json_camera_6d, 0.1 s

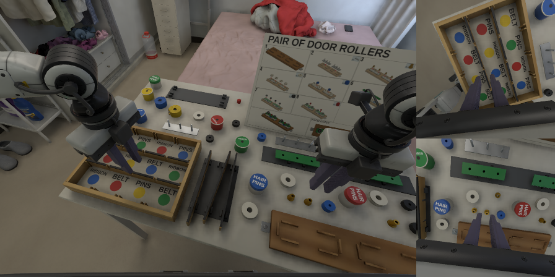R 269 111 439, 1 62 79, 97 20 -16, 21. L -196 63 472, 0 61 79, 44 -71 55, 24. Base. Head 0 52. Camera 508, 0 -62 -79
{"right": {"position": [0.269, 0.111, 0.439], "rotation": [0.260, -0.762, 0.594, 0.966, 0.201, -0.165], "gripper": 0.021}, "left": {"position": [-0.196, 0.063, 0.472], "rotation": [-0.899, -0.344, 0.270, 0.437, -0.711, 0.551], "gripper": 0.024}, "base": [0.000, 0.000, 0.000], "head": [0.001, 0.907]}

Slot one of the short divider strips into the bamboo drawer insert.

{"right": {"position": [0.269, 0.110, 0.439], "rotation": [0.259, -0.762, 0.593, 0.966, 0.201, -0.164], "gripper": 0.021}, "left": {"position": [-0.177, 0.065, 0.470], "rotation": [-0.814, -0.454, 0.363, 0.581, -0.639, 0.504], "gripper": 0.028}, "base": [0.000, 0.000, 0.000], "head": [0.001, 0.906]}
